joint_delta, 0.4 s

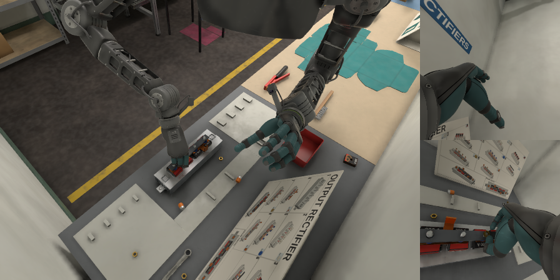R joints 27 57 -78 124 10 -47 49, 345 -120 70, 1 0 -100, 81 59 0, 8, tips 17 30 107, 18 63 108, 7 44 74, -10 40 65. L joints -25 3 -15 134 35 -1 4, 460 93 395, 77 -61 -15, -50 -44 -75, 96, tips 15 12 123, 21 -106 124, 4 -106 125, -13 -107 122. Torso joints 486. Base. Camera 745 87 805, -56 -16 -81, -30 95 3

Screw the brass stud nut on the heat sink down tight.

R471503499525459483520498t502502499i500500501m500500500r500500499 L500498498499499501499500m500500500 B500500500
